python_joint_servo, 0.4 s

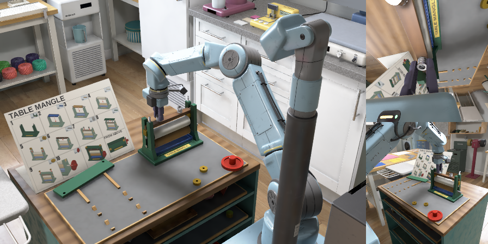R joints 20 48 37 74 -51 79 -93, 673 -8 175, 0 0 -100, -100 0 0, 18. Torso joints 546. Base. Camera -482 772 1005, 68 -52 -52, -61 -79 -2
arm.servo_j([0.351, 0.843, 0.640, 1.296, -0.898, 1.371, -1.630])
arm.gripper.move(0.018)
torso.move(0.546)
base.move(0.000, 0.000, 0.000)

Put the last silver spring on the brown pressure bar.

arm.servo_j([0.351, 0.842, 0.640, 1.298, -0.898, 1.369, -1.629])
arm.gripper.move(0.033)
